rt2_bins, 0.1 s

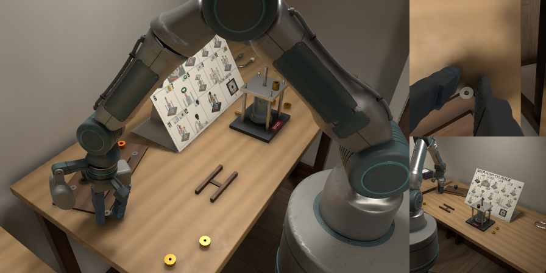R 482 363 12, 5 16 -99, 31 93 17, 25. Base. Camera -65 611 695, 52 -58 -62, -75 -66 0

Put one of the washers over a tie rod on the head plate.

0 128 128 128 128 128 128 215 128 128 128
